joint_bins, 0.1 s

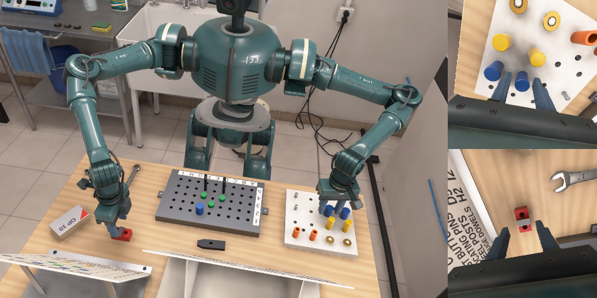R joints 102 33 -125 76 -72 66 -54, 552 -239 45, 0 0 -100, -100 0 0, 49. L joints 64 80 -79 117 -101 79 -131, 361 364 25, 0 0 -100, 19 -98 0, 40. Torso joints 419. Base. Camera 1059 107 874, -72 -9 -68, -16 99 5

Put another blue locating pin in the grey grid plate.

128 128 128 128 128 128 128 115 128 128 128 128 128 128 128 4 128 128 128 128
